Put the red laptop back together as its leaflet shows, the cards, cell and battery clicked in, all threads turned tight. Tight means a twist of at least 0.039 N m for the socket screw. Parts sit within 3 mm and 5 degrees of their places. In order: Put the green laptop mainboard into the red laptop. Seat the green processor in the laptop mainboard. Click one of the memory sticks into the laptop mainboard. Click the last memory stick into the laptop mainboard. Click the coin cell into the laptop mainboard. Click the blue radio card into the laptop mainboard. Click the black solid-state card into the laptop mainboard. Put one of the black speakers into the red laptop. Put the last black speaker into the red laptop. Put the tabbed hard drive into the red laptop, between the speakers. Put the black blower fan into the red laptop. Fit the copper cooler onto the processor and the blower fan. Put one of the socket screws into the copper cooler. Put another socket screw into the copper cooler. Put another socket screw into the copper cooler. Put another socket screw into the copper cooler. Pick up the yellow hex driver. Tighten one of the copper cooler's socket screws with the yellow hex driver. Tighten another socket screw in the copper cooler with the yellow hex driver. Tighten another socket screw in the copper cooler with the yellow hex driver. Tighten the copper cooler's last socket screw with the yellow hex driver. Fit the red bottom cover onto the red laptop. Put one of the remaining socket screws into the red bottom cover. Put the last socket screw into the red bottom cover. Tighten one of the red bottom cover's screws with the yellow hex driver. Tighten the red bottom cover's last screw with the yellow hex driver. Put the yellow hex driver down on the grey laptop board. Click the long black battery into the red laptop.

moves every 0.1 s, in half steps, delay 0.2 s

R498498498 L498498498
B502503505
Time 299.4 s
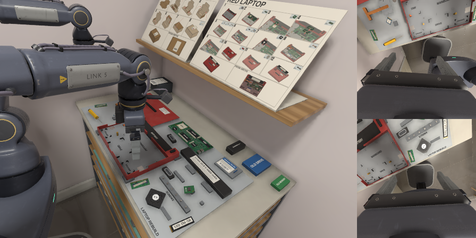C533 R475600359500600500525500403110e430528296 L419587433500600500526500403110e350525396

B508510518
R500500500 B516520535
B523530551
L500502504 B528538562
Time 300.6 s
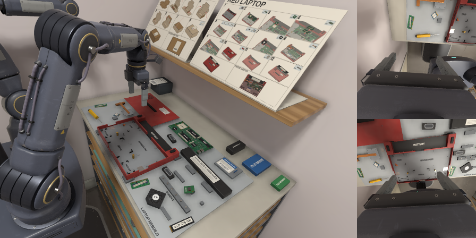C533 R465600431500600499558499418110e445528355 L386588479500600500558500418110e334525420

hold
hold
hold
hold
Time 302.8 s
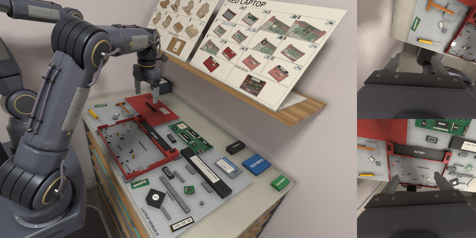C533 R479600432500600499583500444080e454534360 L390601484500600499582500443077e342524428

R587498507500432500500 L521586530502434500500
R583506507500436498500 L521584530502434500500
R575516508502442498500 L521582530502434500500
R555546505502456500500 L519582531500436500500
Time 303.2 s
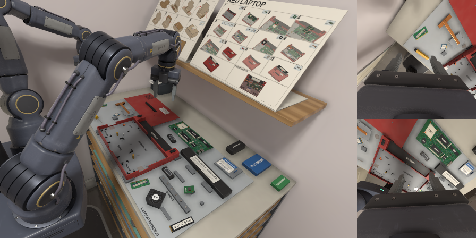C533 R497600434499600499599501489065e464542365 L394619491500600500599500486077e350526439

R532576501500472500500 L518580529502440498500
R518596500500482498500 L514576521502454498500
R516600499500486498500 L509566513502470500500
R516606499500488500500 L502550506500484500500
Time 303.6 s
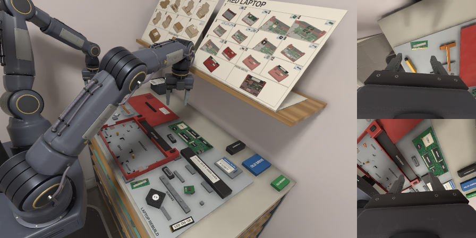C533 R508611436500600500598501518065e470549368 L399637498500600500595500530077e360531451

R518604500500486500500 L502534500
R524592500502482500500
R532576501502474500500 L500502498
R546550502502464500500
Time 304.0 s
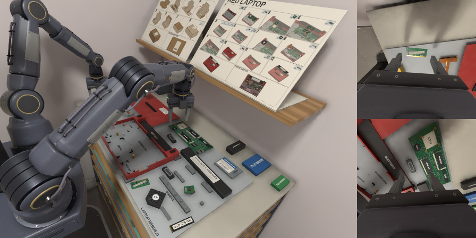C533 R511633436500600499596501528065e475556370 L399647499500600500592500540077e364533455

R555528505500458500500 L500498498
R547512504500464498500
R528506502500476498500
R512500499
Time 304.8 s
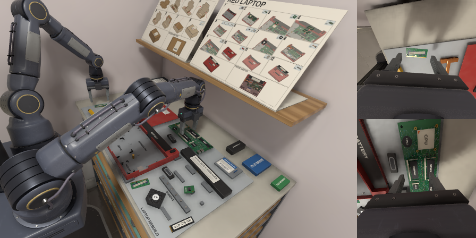C533 R524644438500600500581500558065e481568374 L399647499500600500592500540077e364533455

hold
R498496498
L498496496
hold
R498498496
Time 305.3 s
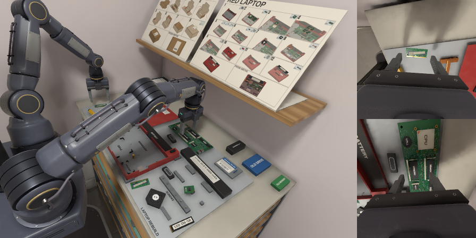C533 R524643438500600500581500558065e481568374 L399647499500600500592500540077e364533455

hold
hold
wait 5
R500512500
R502524502
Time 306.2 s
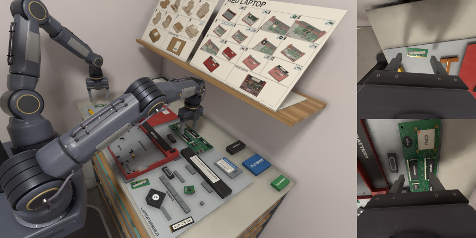C533 R524643438500600500581500558065e481568374 L399646499500600500592500540077e363533455

R502530500498500500500
R500528498
R500524498 L500498498
R500520498
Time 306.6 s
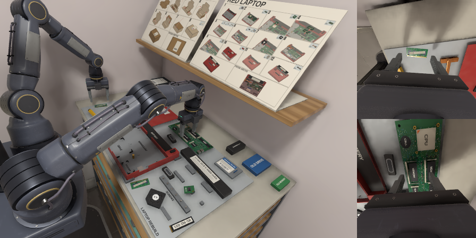C533 R524649438500600499581501558065e482571375 L399646499500600500592500540077e363533455

R500510498
hold
hold
R498500498500500500494
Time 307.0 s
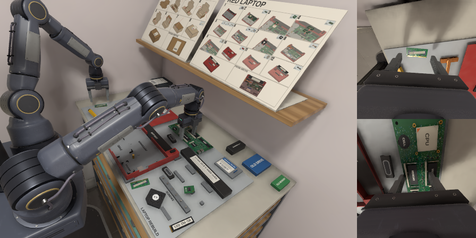C533 R524652438500600500581500558065e482572376 L399646499500600500592500540077e363533455

hold
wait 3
R498500496500500500494
hold
R500500496500500502494
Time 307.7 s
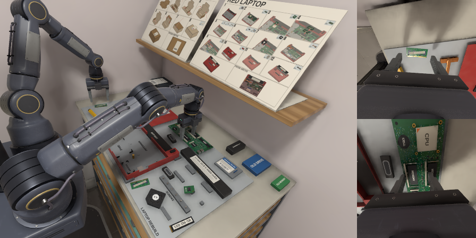C533 R524652439500600500581500558059e482572376 L399646499500600500592500540077e363533455

hold
hold
hold
R500500498500500500500
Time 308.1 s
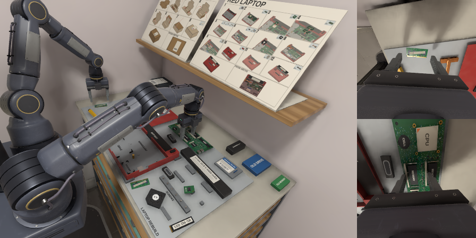C533 R524652438500600500581500558055e482572375 L399646499500600500592500540077e363533455

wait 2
R498478496
R491454493
R472440480
R449446462
R434456451
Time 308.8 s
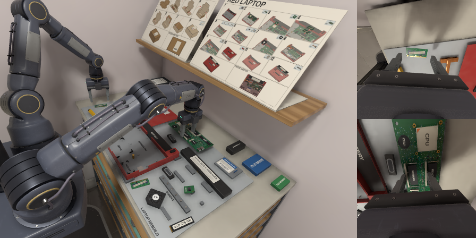C533 R522645437500600500581500558055e481567373 L399646499500600500592500540077e363533455

R426468450
R414482455
R402492458
R396498459
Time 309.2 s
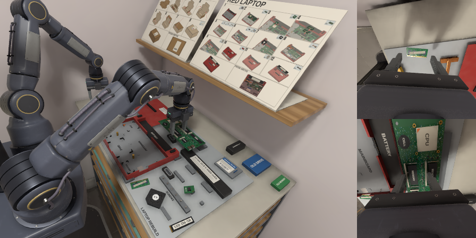C533 R507638427500600500581500558055e475550362 L399646499500600500592500540077e363533455

R396498459
R392498457
R394500459
R409508464
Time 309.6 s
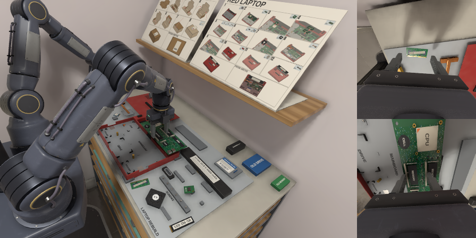C533 R485638419500600500581500558055e467539354 L399646499500600500592500540077e364533455

R425520470
R456528482
R481528492
R498516498
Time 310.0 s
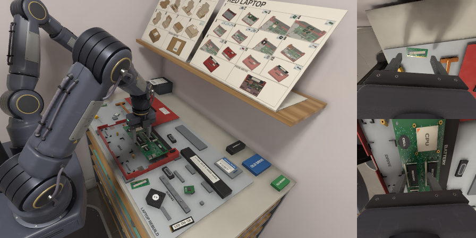C533 R470642413500600500582500558055e462535352 L399646499500600500592500540077e364533455

R500506498
R500498498
hold
hold
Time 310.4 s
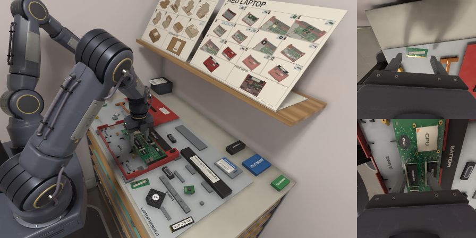C533 R470645413500600500581500558055e463536353 L399646499500600500592500540077e364533455

hold
R502498498
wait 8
R500500496502500500500
R500504496
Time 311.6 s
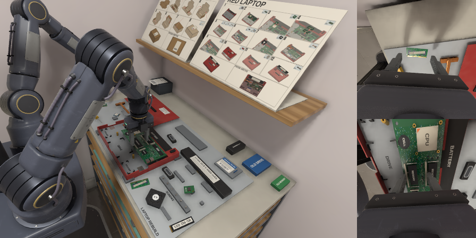C533 R470645413500600500581500558055e463536353 L399646499500600500592500540077e364533455

R500510496
R498516498
R500518498
R500516498
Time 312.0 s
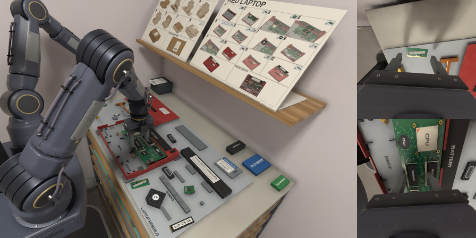C533 R470647413500600500581500558055e463536354 L399646499500600500592500540077e364533455

R500510496
R500506496
hold
R498500498
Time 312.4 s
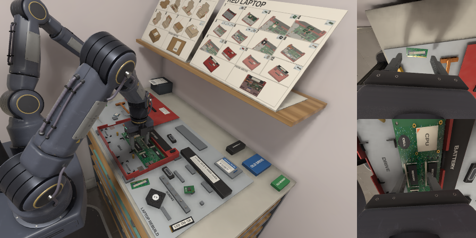C533 R470650413500600500581500558055e464537355 L399646499500600500592500540077e364533455

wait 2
R498498498500500500490
R498498498500500500510
R500498498500500500506
hold
R498498494500500500500
R496498494
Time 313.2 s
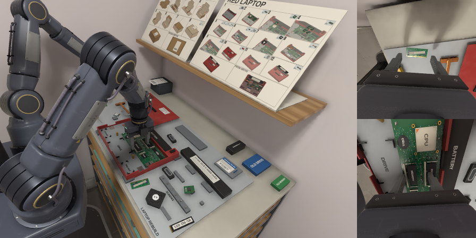C533 R470650413500600500581500558061e464537356 L399646499500600500592500540077e364533455

hold
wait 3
R498478494
R499456492498502502485
R516446479498506498500
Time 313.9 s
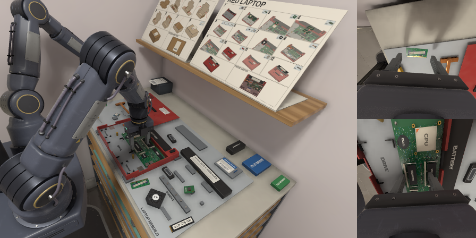C533 R470650413501600501581499558060e463537355 L399646499500600500592500540077e363533455

R539458461494512497500
R559474441492520495500
R572490428491524493500
R578498421491526491500
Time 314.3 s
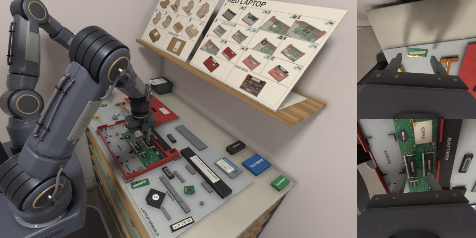C533 R475640408502600498585500553046e462533347 L399646499500600500592500540077e364533455

R576498421489526491500
R580498419489526489500
R578498423491526489500
R578500421491526489500
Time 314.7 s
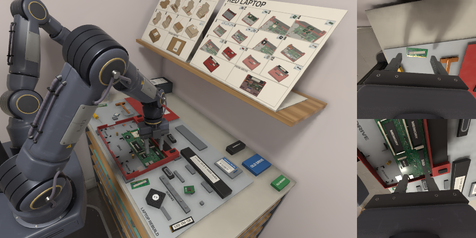C533 R491640392507599490593497536046e463532341 L399646499500600500592500540077e364533455

R578500421491526489500
R580498421493524487500
R576498425493524487500
R567508432493522489500
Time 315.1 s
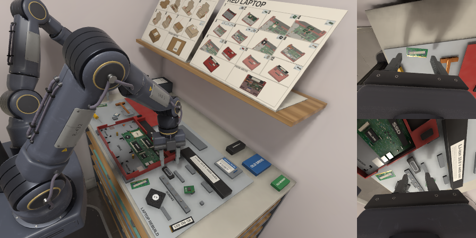C533 R508640376512598482598491519046e465533337 L399646499500600500592500540077e364533455

R552518447495516490500
R530524469497510492500
R511524487
R500516498
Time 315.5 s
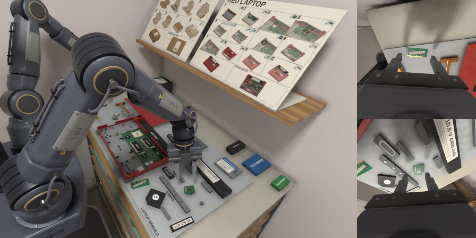C533 R521642364517596477599484506046e468535337 L399646499500600500592500540077e364533455

hold
hold
hold
hold
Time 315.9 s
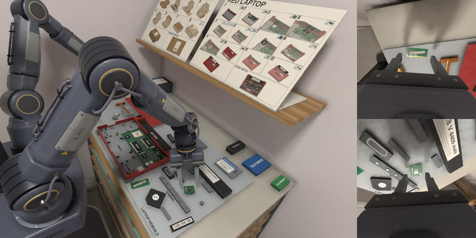C533 R522645363518595476598483505046e469536338 L399646499500600500592500540077e364533455

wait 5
R502512496
R503524494500498500500
R505530492
R503526494
R503524494
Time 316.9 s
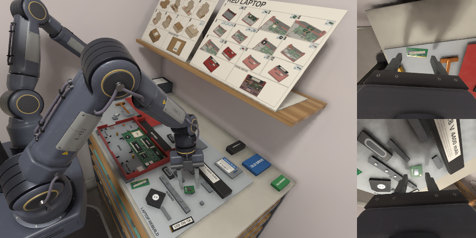C533 R522648363518595476598483506046e471537340 L399646499500600500592500540077e364533455

R503518494
R501510494
hold
R498502498500500500497
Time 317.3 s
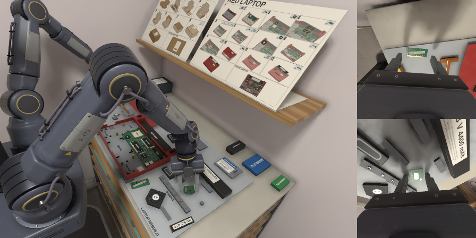C533 R523653362518595476598483506046e473539341 L399646499500600500592500540077e364533455

hold
hold
R498500498500500500496
hold
R500500498500500500497
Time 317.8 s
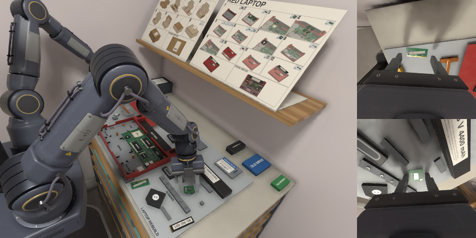C533 R523653362518596476598483506041e473539341 L399646499500600500592500540077e364533455

hold
R500500498500500500497
hold
hold
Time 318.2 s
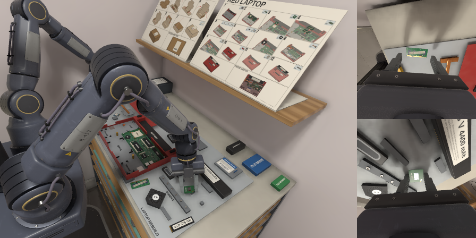C533 R523653362517596476598484506037e473539341 L399646499500600500592500540077e364533455

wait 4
R500478498
R502456498
R510434501502500500500
R525432506504500504500
R553454512509500507500
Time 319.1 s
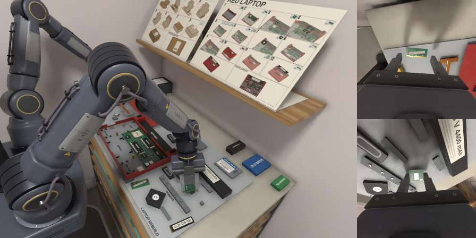C533 R524647361517596476598483506037e470536338 L399646499500600500592500540077e364533455

R580482517513500509500
R596498520515500511500
R598500520517500511500
R594502518517500511500
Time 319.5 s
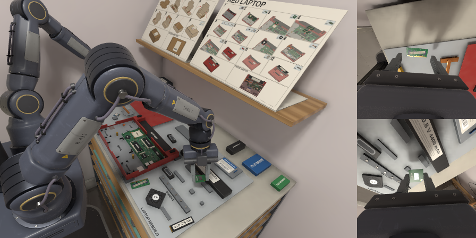C533 R534640364513597482599487505037e473539336 L399646499500600500592500540077e364533455

R590502519515500509500
R586506519513500509500
R582514517513500507500
R561536513510500505500
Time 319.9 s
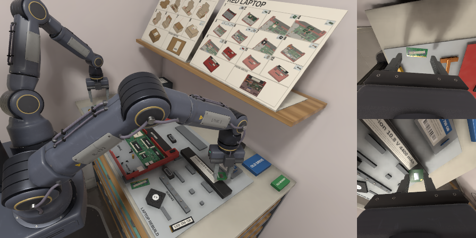C533 R556640369504600493600496504037e490557339 L399646499500600500592500540077e363533455

R539554509508500501500
R516556505504500500500
R504546500
R500532500
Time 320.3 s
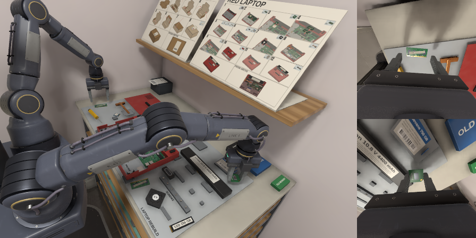C533 R567649372499600500600501504037e497572342 L399646499500600500592500540077e363533455

R500520498
R500510498
hold
hold
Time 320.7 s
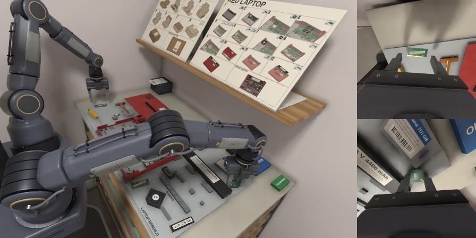C533 R567655372500600500600500504037e498574342 L399646499500600500592500540077e363533455

R498504498500500500507
hold
hold
hold
hold
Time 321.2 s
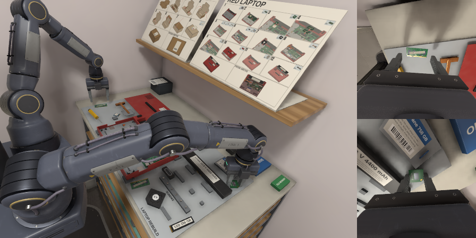C533 R568655372500600500600500504043e498574342 L399646499500600500592500540077e364533455

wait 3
R496482498
R496460498500502500500
R498440500500514500500
R498442498500530500500
R498462500500546500500
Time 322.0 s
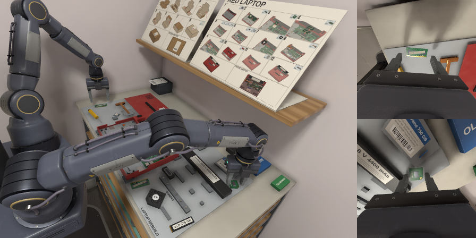C533 R567650372500600500600500502044e497571342 L399646499500600500592500540077e363533455

R498484500500560500500
R498498500500566500500
R498500500500568500500
R498500500500568500500
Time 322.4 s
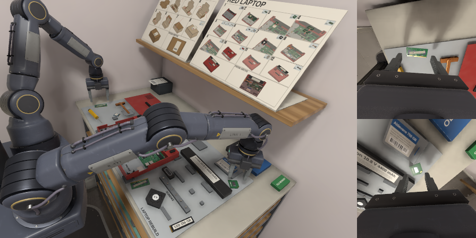C533 R567644372500600500594500467044e496569343 L399646499500600500592500540077e363533455

R498498500500570500500
R498498498500568500500
R498498500502568500500
R498500500500568500500
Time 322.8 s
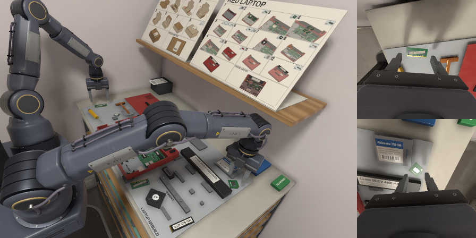C533 R567644373500600500568500426044e495569345 L399646499500600500592500540077e363533455

R498498500500568500500
R498500500500562500500
R498502500500552500500
R498512498500534500500
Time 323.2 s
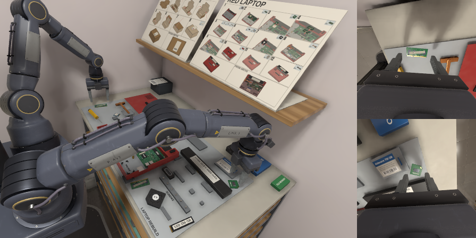C533 R567644373500600500525500403044e495569347 L399646499500600500592500540077e363533455

R498518498500518500500
R498514498
R500506498
hold
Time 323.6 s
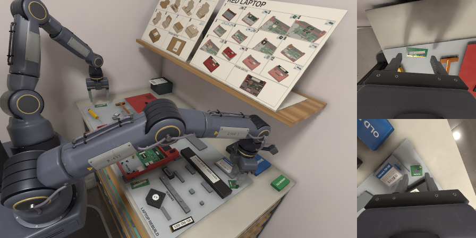C533 R567646373500600500504500400044e495570347 L399646499500600500592500540077e363533455

R498498498
hold
hold
hold
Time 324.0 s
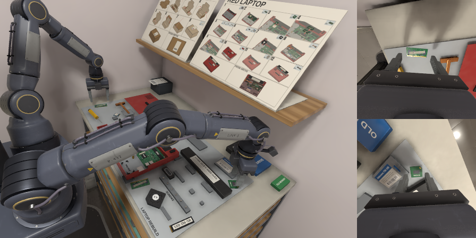C533 R567647373500600500504500400044e495570347 L399646499500600500592500540077e363533455

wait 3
R500512498
R502524498502500498500
R500532498
R500530498
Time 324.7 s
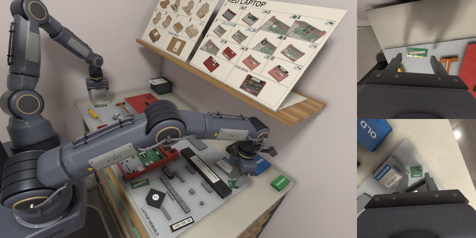C533 R568649373500600500504500400044e496571347 L399646499500600500592500540077e363533455

R498526500
R498520500
R498522498498500502503
R498522498498500502497
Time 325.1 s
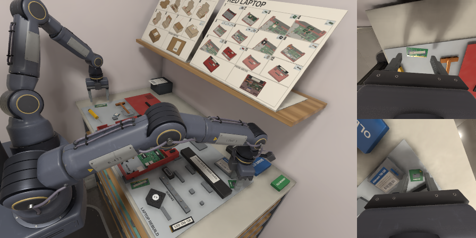C533 R568653373501600501504501400043e496572347 L399646499500600500592500540077e364533455

hold
hold
R498522498496500500496
R498522500496500500497
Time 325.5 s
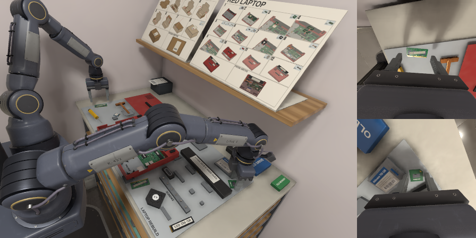C533 R568653372500600502504502400046e496573347 L399646499500600500592500540077e364533455

R498522494496500500497
hold
R498522498496500500497
R497522492494500501497
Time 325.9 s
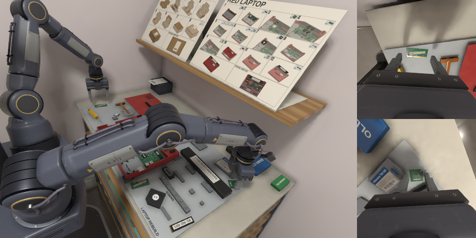C533 R568653374501600503504503400037e496572347 L399646499500600500592500540077e364533455

hold
R498522496496500502497
hold
hold
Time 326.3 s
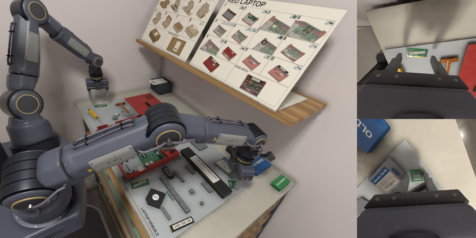C533 R568653373501600502504502400039e496573347 L399646499500600500592500540077e364533455

R497522490496502500497
hold
R497522492496500500497
hold
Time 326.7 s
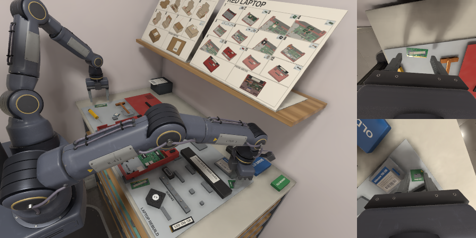C533 R568653374501600503504503400036e496573347 L399646499500600500592500540077e364533455

R497522488494500502497
hold
hold
R499522486494502501497
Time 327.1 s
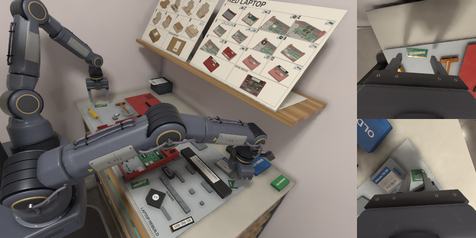C533 R568653374501600503505503400029e496573347 L399646499500600500592500540077e364533455

hold
R499522484494502501497
hold
R498522482494500502497
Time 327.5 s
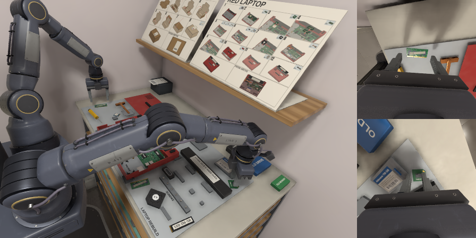C533 R568653375501600503504503400025e496573347 L399646499500600500592500540077e364533455

hold
R496522494494500502497
hold
R495522490496500500497
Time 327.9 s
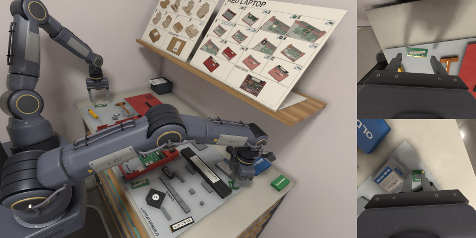C533 R568653374501600503504502400020e496573347 L399646499500600500592500540077e364533455

hold
R495522488496500502497
hold
R495522488494500502497
